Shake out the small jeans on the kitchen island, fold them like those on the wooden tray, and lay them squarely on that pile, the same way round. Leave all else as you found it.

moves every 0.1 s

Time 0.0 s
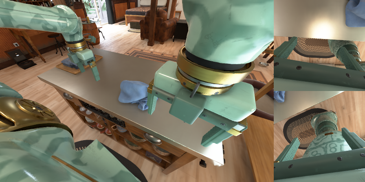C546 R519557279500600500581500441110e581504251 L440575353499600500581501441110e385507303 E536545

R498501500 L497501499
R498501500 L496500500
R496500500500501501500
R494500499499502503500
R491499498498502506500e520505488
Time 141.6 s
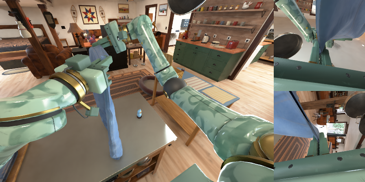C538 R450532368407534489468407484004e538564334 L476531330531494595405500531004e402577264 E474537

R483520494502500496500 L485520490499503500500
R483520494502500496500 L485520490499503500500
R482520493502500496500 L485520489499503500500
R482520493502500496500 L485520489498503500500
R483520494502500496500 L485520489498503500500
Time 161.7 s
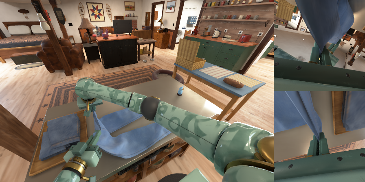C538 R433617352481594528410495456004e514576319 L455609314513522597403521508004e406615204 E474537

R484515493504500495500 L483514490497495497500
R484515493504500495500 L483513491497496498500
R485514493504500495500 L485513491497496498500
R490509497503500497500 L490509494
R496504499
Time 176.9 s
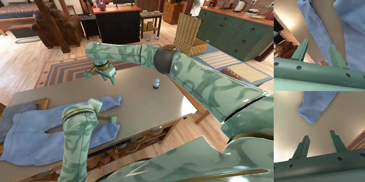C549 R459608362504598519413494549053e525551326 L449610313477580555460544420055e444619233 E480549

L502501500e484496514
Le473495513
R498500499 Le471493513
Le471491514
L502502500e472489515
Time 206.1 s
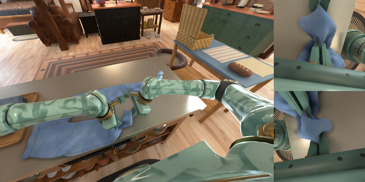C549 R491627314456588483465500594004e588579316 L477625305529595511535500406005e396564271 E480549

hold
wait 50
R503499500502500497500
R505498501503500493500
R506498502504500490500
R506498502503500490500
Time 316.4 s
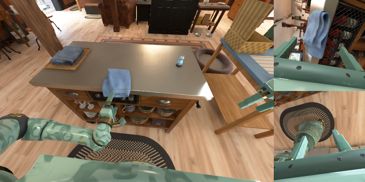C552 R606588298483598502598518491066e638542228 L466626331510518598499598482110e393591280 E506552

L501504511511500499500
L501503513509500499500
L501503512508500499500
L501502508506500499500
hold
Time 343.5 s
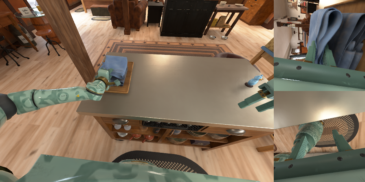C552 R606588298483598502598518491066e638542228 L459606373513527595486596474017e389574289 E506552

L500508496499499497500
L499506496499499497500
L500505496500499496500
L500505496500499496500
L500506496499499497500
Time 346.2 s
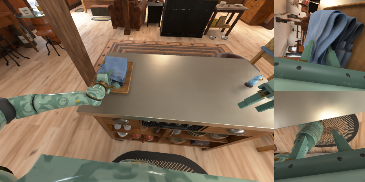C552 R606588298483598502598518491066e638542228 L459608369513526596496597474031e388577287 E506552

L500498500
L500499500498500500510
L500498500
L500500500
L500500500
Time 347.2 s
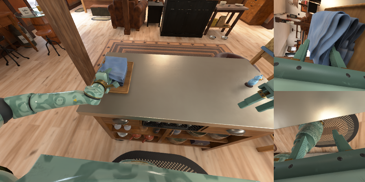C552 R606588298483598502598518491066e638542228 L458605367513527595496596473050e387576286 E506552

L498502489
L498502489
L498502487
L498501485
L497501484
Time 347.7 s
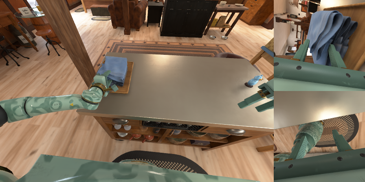C552 R606588298483598502598518491066e638542228 L458605362514527595496596474050e385576284 E506552

L497501484
L498500486
L498501486e495496497
L498501486
L498500487
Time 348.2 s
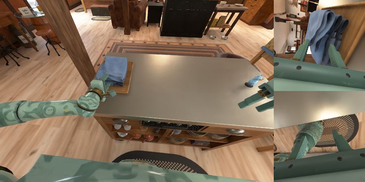C552 R606588298483598502598518491066e638542228 L457605353514527595496596473050e382575281 E506552

L498500492
hold
hold
hold
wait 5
L499491501500499500500
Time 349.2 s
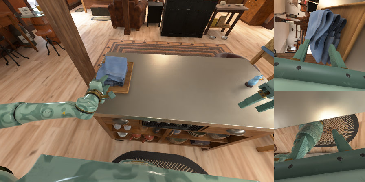C552 R606588298483598502598518491066e638542228 L456605352513528595496596473050e381575280 E506552

L498481503
L497476504500498500500
L496477504
L496477505
L497477506500498500510
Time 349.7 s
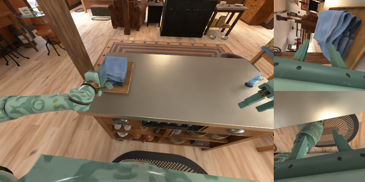C552 R606588298483598502598518491066e638542228 L454592354511528595496596473050e380571281 E506552

L497482512501498500500
L496487519502498500518
L494490523503497499500e503491509
L494490523503497499510e504492509
L495490523503498500500
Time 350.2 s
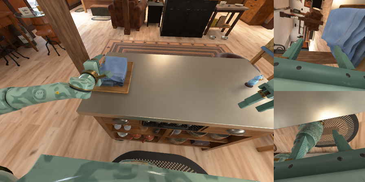C552 R606588298483598502598517491066e638542228 L452585364507524597498597476080e381568285 E506552

L495492524502498500515
L496494528502498500500
L496497532502498500515
L496499534503497500500
L496500532
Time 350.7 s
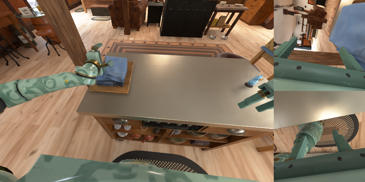C552 R606588298483598502598517491066e638542228 L450582379503520598499598480110e386568290 E506552

L498505519502499500500
L499510507
L499514500e501500501
L499514499
L499513499
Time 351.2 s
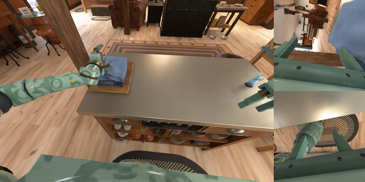C552 R606588298483598502598518491066e638542228 L449587384502518598499598482110e388569291 E506552

L499514499
L499514500
L499514500
L499514500
L500512499
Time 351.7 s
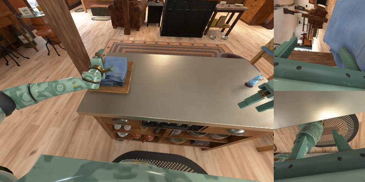C552 R606588298483598502598518491066e638542228 L449593384502518598499598482109e389572291 E506552

L500509499
hold
hold
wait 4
L500498500
L499490500
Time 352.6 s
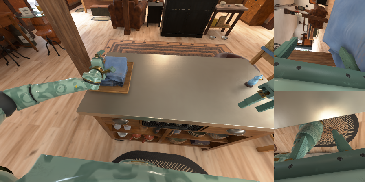C552 R606588298483598502598518491066e638542228 L449594384502518598499598482108e389572291 E506552

L499485500
L500483499
L499482499
L499482499
L499482499
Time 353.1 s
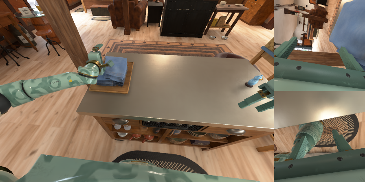C552 R606588298483598502598518491066e638542228 L448584384502519598499598481110e387569291 E506552

L499483498499500500500
L497486493494501500500e493482500
L494490487489501501500
L493493482486502501500
L493495481485503501500
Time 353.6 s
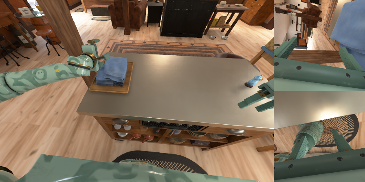C552 R606588298483598502598518491066e638542228 L446577379503531595498595469110e383561290 E506552

L493493482485503501500
L492493482486502501500
L493494482486502501500
L493494482485502501500
L493497481485502501500
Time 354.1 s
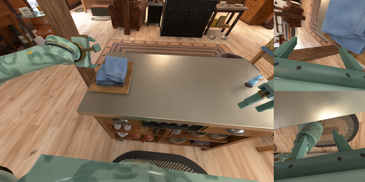C552 R606588298483598502598518491066e638542228 L443573369507555583495583445110e378552286 E506552

L493502481486501501500
L493504482486500502500
L493504482485500502500
L493504482485500502500
L493504482485500501500
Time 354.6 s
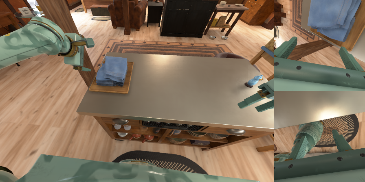C552 R606588298483598502598518491066e638542228 L440574361506573568493568427110e377547285 E506552

L493504481486500501500
L493504481486499502500
L493503481485499502500
L494503483486500501500
L496502489491500501500
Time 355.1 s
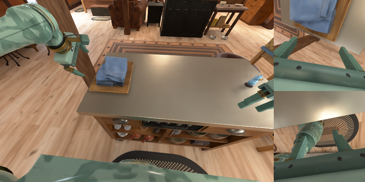C552 R606588298483598502598518491066e638542228 L436575350504589545492545411110e376543285 E506552

hold
L500502499
hold
hold
hold
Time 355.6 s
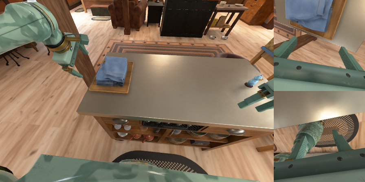C552 R606588298483598502598518491066e638542228 L436575349503591542492542410110e377543285 E506552

hold
hold
hold
hold
hold
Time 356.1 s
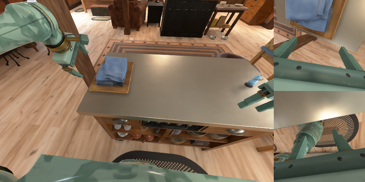C552 R606588298483598502598518491066e638542228 L436575349503591542492542410110e377543285 E506552

done
